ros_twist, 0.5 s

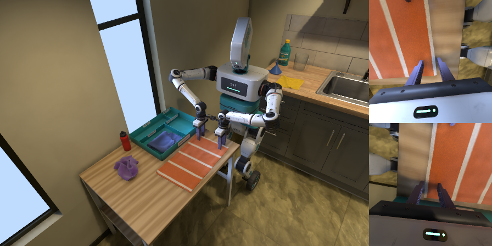R 385 -108 15, 5 1 -100, 100 7 5, 46. L 371 67 14, 6 0 -100, -100 -7 -6, 46. Base. Camera 1356 675 1132, -56 -55 -62, -65 75 -7

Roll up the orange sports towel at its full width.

right_twist: {linear: {x: 0.000, y: 0.000, z: -0.005}, angular: {x: 0.00, y: -0.01, z: 0.00}}
right_gripper: {position: 0.030}
left_twist: {linear: {x: 0.001, y: 0.000, z: 0.000}, angular: {x: 0.00, y: 0.00, z: 0.00}}
left_gripper: {position: 0.041}
cmd_vel: {linear: {x: 0.000, y: 0.000}, angular: {z: 0.000}}
